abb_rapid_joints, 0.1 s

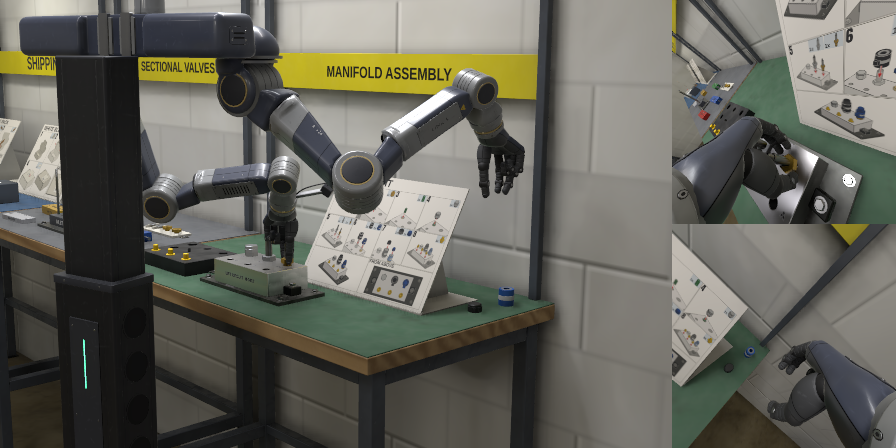R joints 89 60 -46 81 63 -87 -24, 403 -589 290, 0 0 -100, 99 -10 0, 49, tips 15 15 124, 24 79 125, 6 79 125, -10 40 66, -21 39 60. L joints -29 32 -43 75 -15 -109 103, 401 -71 88, 1 -1 -100, -76 -65 0, 34, tips 15 -22 124, 24 -71 126, 7 -71 125, -10 -40 66, -22 -39 59. Torso joints 775. Base. Camera -1381 -1355 571, 83 53 -18, 54 -84 0
T_ROB_R: MoveAbsJ [89.1,60.1,-46.0,80.5,62.6,-87.2,-23.6], vmax, fine, tool0;
T_ROB_R: g_MoveTo 49.4;
T_ROB_R: Set_thumb [15.0,14.7,124.3];
T_ROB_R: Set_index [23.7,78.8,125.2];
T_ROB_R: Set_middle [6.2,79.4,125.1];
T_ROB_R: Set_ring [-10.0,40.2,66.4];
T_ROB_R: Set_little [-21.1,39.2,59.5];
T_ROB_L: MoveAbsJ [-29.2,31.6,-43.0,75.0,-15.3,-109.2,102.7], vmax, fine, tool0;
T_ROB_L: g_MoveTo 34.4;
T_ROB_L: Set_thumb [14.8,-22.0,124.2];
T_ROB_L: Set_index [23.6,-71.4,125.5];
T_ROB_L: Set_middle [6.5,-71.4,125.4];
T_ROB_L: Set_ring [-9.8,-40.1,65.9];
T_ROB_L: Set_little [-21.6,-39.3,59.0];
Set_torso [775.3];
Set_base [0.0,0.0,0.0];

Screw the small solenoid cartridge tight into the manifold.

T_ROB_R: MoveAbsJ [89.1,60.0,-45.9,80.8,62.6,-87.3,-23.5], vmax, fine, tool0;
T_ROB_R: Set_thumb [15.1,14.9,124.3];
T_ROB_R: Set_index [23.8,78.4,125.4];
T_ROB_R: Set_middle [6.5,79.6,125.0];
T_ROB_R: Set_ring [-10.1,40.3,66.0];
T_ROB_R: Set_little [-21.3,39.2,58.9];
T_ROB_L: MoveAbsJ [-33.4,34.5,-39.1,69.7,-13.5,-113.4,110.6], vmax, fine, tool0;
T_ROB_L: g_MoveTo 25.0;
T_ROB_L: Set_thumb [14.7,-26.6,124.2];
T_ROB_L: Set_index [23.6,-65.7,125.5];
T_ROB_L: Set_middle [6.5,-66.9,125.4];
T_ROB_L: Set_ring [-9.9,-40.0,65.9];
T_ROB_L: Set_little [-21.4,-39.3,58.8];
Set_base [-0.1,0.1,0.0];
